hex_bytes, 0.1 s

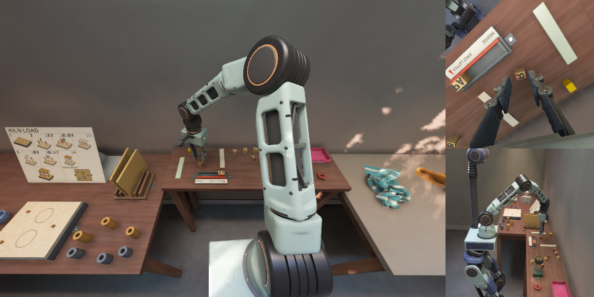R -120 583 483, 0 100 0, -92 0 40, 34. Base. Camera 659, 0 73 68, 100 0 0

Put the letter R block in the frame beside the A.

80980382880180081AC05800800800
